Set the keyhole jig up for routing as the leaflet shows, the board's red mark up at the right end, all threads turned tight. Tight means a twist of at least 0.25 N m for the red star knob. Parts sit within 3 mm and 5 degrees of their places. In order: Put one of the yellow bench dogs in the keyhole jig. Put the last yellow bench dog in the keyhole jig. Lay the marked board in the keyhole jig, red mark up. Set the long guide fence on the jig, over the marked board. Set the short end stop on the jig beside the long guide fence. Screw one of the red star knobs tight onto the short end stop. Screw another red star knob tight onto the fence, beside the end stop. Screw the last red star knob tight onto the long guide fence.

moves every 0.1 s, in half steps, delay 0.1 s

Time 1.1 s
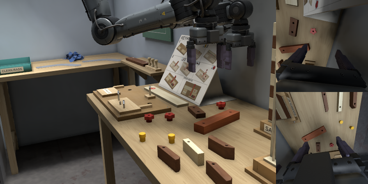C515 R550552492500600500406500466094e471520530 L595564547500600500594500534094e546516623

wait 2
Re497498486
Re494496477
Re495496476
Re498496477
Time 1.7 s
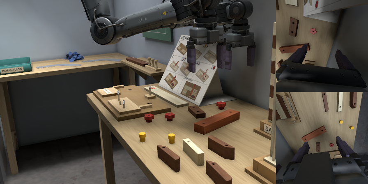C515 R550552492500600500406500466094e470519528 L595564547500600500594500534094e546516623

hold
hold
hold
B500499501
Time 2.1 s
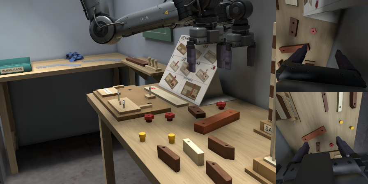C515 R550552492500600500406500466094e470519525 L595564547500600500594500534094e546516623

B501494506
B503486513
B506477520
B508470526
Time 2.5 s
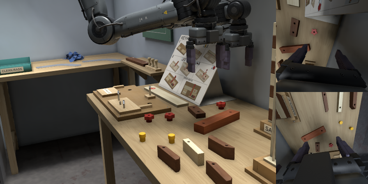C515 R549552491500600500407500464094e469519523 L592564548500600500593500536094e542516622

B510463532
B511457538
B513451543
B514446548
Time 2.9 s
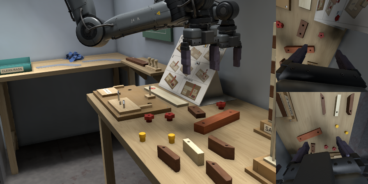C515 R543552486500600500411500454094e461519510 L580564547500600500589500546094e524516616

B516442552
B517438555
B518435557
B519434559
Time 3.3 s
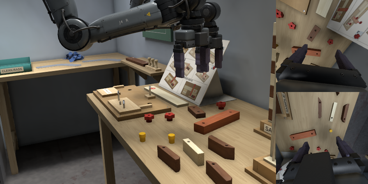C515 R535552477500600500420500440094e451519489 L562564544500600500580500560094e497516604

B519433561
B519433561
B519433559
B518435557
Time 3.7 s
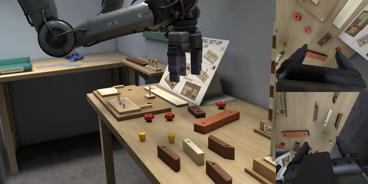C515 R529552467500600500432500426094e443519463 L543564537500600500568500574094e468516584

B517438555
B516442552
B515446549
B514451544
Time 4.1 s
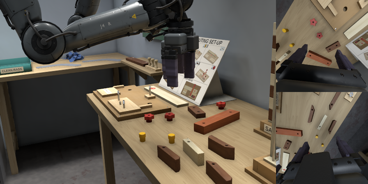C515 R524552456500600500445500416094e441519437 L527564527500600500555500584094e444516560

B512457538
B509464532
B507470527
B505477520
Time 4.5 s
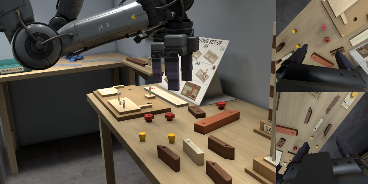C515 R523552448500600500455500411094e442519419 L517564519500600500545500589094e430516542

B504485513
B502493506
hold
hold
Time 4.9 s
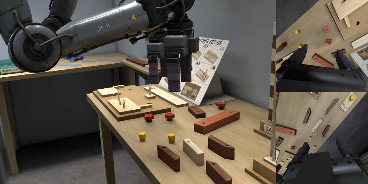C515 R522552446500600500458500409094e443519412 L514564517500600500542500591094e426516535

hold
hold
hold
R500506500e500506500 L500506500e500506500
R500520500e500520500 L500520500e500520500
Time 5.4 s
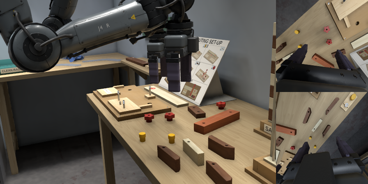C515 R522552446500600500458500409094e443519412 L514564517500600500542500591094e426516535

R500534500e500534500 L500534500e500534500
R500536500e500538500 L500536500e500538500
R500524500e500528500 L500524500e501528502
Re500510500
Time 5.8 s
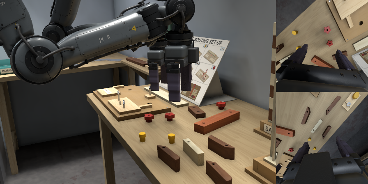C515 R522559446500600500458500409094e443525412 L514571517500600500542500591094e426522535

hold
hold
hold
R500502500
hold
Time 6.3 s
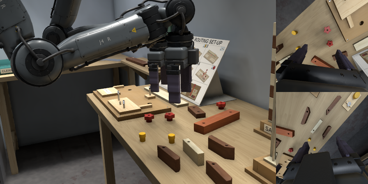C515 R522560446500600500458500409094e443526412 L514572517500600500542500591094e426523535

Re494504507
Re490506512
Re488504515
Re489502517
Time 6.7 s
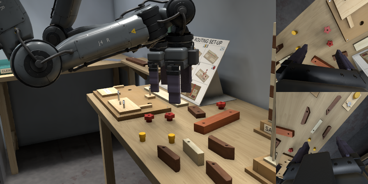C515 R522560446500600500458500409094e441527414 L514572517500600500542500591094e426523535

R501500491
R501500474
R503500445
R506500419e487506488
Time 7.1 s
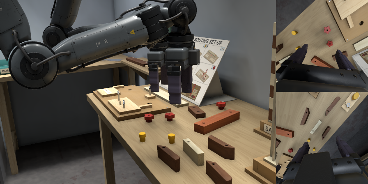C515 R523560443500600500458500409094e440527415 L514572517500600500542500591094e426523535

R507500404
R506502400
R506500412
R506500436
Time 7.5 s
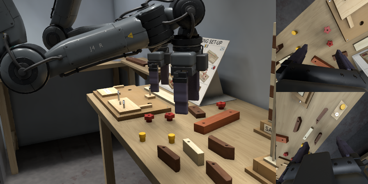C515 R524560424500600500458500409094e437528412 L514572517500600500542500591094e426523535

R506500457
R503500473
R501500487
hold
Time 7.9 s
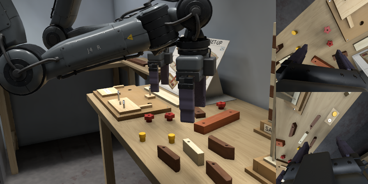C515 R525560413500600500458500409094e437528409 L514572517500600500542500591094e426523535

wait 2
R500500500
hold
L504500494499502498500
L513498483499506496500
L526492465499514492500
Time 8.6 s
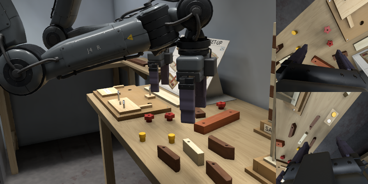C515 R525560412500600500458500409094e437528409 L515572516501600500542500591094e426523535

L536486448498520488500
L545482432496526484500
L547478414498532482500e548516508
L548472399496538478500
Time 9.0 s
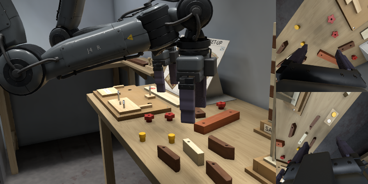C515 R525560412500600500458500409094e437528409 L522569505509600498555497584094e433526537

L543466386495544476500
L534464377497548474500
L520464373496552472500
L504466373496558472500e578504514
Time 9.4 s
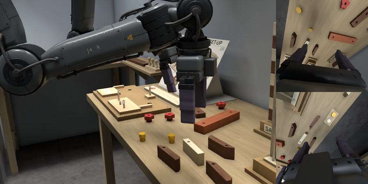C515 R525560412500600500458500409094e437528409 L531562481525596491577486562094e448529541

L484474376499560473500e584500514
L469484386500564472500e592494517
L455496401503566473500
L444510418504570477500
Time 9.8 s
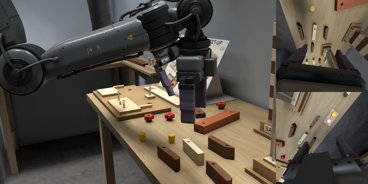C515 R525560412500600500458500409094e437528409 L529557455538590476592468523094e469529546

L439526439506572481500e594474517
L442538464508572486500e595466514
L452546492512568491500e590458514
L460552519516562498500e581454513
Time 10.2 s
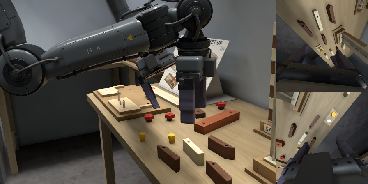C515 R525560412500600500458500409094e437528409 L517561441535586461584454473094e492522550

L469558543520554503500e577452512
L480556567524546506500e571448512
L491554584529540509500e564448513
L501546596532532512500e555448510
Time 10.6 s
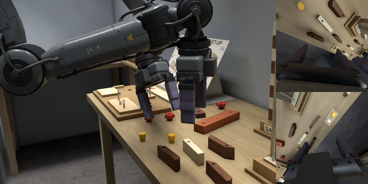C515 R525560412500600500458500409094e437528409 L510573450519591464565461435094e509511554

L509536601532524512500e547450511
L512528602531518510500e538454511
L514520595529514509500e531460510
L513512582525510510500e526466507
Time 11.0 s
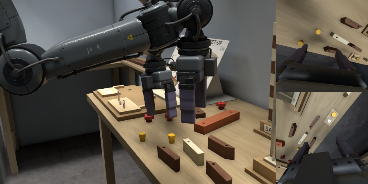C515 R525560412500600500458500409094e437528409 L511582472506598483553483417094e519500557

L512506566520506508500e519474506
L508502546515502505500e514482503
L504500528510502503500
L502500512
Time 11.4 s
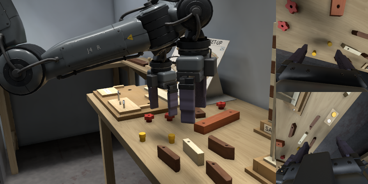C515 R525560412500600500458500409094e437528409 L514583487501600498549498413094e524494558

hold
hold
hold
L507502485500492500460e511498483
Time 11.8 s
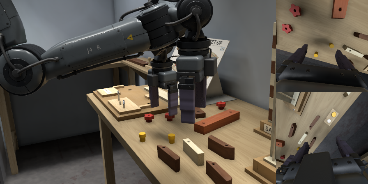C515 R525560412500600500458500409094e437528409 L514583488500600500549500413094e524494558

L512506468500484500460e521498465
L519516453500478500460e519508453
L521528447500476500500
L516538462500482500460
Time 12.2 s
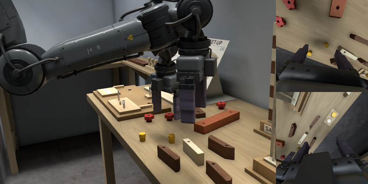C515 R525560412500600500458500409094e437528409 L517586481500600500560500420082e527494552

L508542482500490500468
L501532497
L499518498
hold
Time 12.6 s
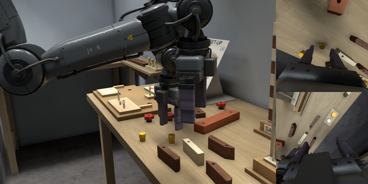C515 R525560412500600500458500409094e437528409 L519593477500600500565500424054e526499546

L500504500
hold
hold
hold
